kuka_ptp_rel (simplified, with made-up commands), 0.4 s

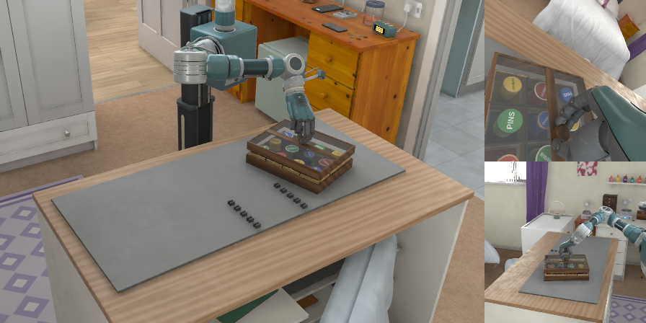R joints 117 47 -109 114 -110 87 -86, 544 -171 1058, -1 -2 -100, 88 -48 0, 16, tips 15 31 124, 24 61 125, 7 63 125, -11 43 56, -22 42 51. Torso joints 676. Base. Camera 1402 -1500 1913, -54 66 -52, 75 66 4

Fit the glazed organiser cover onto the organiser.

PTP_REL {A1 -0.88, A2 -0.13, A3 -0.46, A4 0.38, A5 -1.12, A6 -0.24, A7 0.95}
GRIP(0.7)
